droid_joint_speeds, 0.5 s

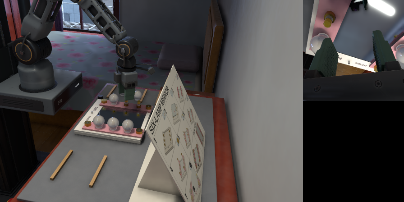R joints 6 22 113 -1 45 138, 470 -42 117, -1 -1 -100, 60 -80 0, 54. Torso joints 440. Base. Camera 716 -966 599, -13 87 -47, 98 18 6

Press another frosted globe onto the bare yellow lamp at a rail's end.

[-0.57, 0.11, -0.13, 0.00, 0.02, 0.38, 0.42, 0.000, 0.000, 0.000, 0.000]
